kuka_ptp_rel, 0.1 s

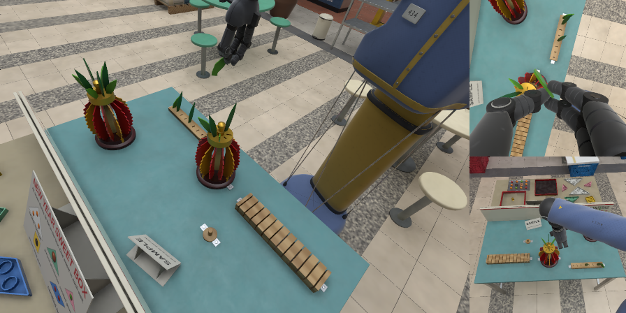R joints 120 31 -118 112 -78 12 -41, 734 -186 468, 10 -15 -98, -89 -46 -2, 0, tips 0 -8 175, 15 9 177, -15 5 176. Torso joints 900. Base. Camera 1063 436 813, -37 -54 -76, -90 43 13

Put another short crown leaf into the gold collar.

PTP_REL {A1 0.24, A2 -2.73, A3 -0.09, A4 -0.44, A5 0.67, A6 1.05, A7 4.05}
